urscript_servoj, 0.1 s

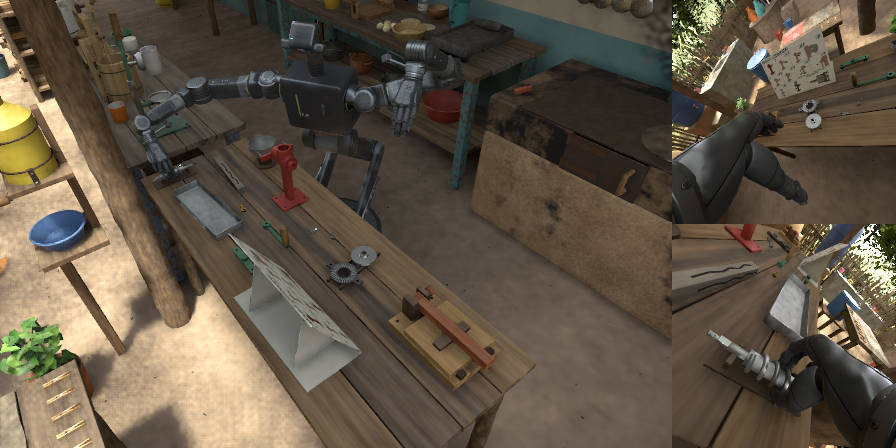R joints 80 75 -77 59 131 -76 -86, 484 -525 38, 5 8 -100, 48 87 9, 36, tips 15 20 125, 24 71 126, 6 71 125, -10 40 66, -22 39 60. L joints 41 115 7 101 114 -86 13, 352 454 398, 0 0 -100, -100 0 0, 96, tips 15 12 123, 21 -106 124, 4 -106 125, -13 -107 122, -28 -104 102. Torso joints 182. Base. Camera 1633 844 1171, -66 -34 -67, -41 91 -5
servoj([1.3906, 1.3099, -1.3366, 1.0346, 2.2869, -1.3261, -1.5027]) # right
rq_move(159) # right
set_thumb([0.015, 0.020, 0.125]) # right
set_index([0.024, 0.071, 0.126]) # right
set_middle([0.006, 0.071, 0.125]) # right
set_ring([-0.010, 0.040, 0.066]) # right
set_little([-0.022, 0.039, 0.060]) # right
servoj([0.7103, 2.0008, 0.1273, 1.7629, 1.9946, -1.5071, 0.2303]) # left
rq_move(0) # left
set_thumb([0.015, 0.012, 0.123]) # left
set_index([0.021, -0.106, 0.124]) # left
set_middle([0.004, -0.106, 0.125]) # left
set_ring([-0.013, -0.107, 0.122]) # left
set_little([-0.028, -0.104, 0.102]) # left
set_torso([0.182])
set_base([0.000, 0.000, 0.0000])

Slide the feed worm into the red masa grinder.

rq_move(182) # right
set_thumb([0.015, 0.024, 0.125]) # right
set_index([0.024, 0.065, 0.126]) # right
set_middle([0.006, 0.066, 0.125]) # right
set_little([-0.021, 0.039, 0.060]) # right
set_base([0.000, 0.000, -0.0001])
